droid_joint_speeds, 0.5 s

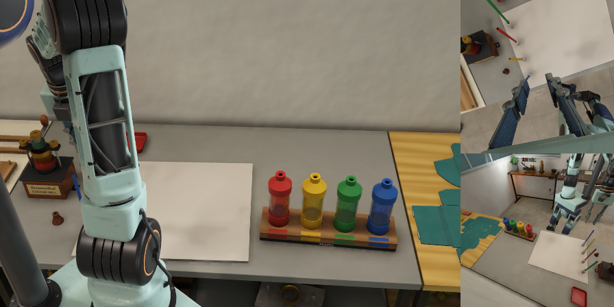R joints -28 10 41 119 -17 47 47, 230 375 316, 15 9 -98, 53 -85 0, 37. Torso joints 424. Base. Camera -258 -501 1058, 57 52 -64, 65 -76 -3

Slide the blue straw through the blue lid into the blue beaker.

[-0.27, 0.29, 0.03, 0.03, -0.45, -0.18, 0.54, 0.73, 0.000, 0.000, 0.000, 0.000]
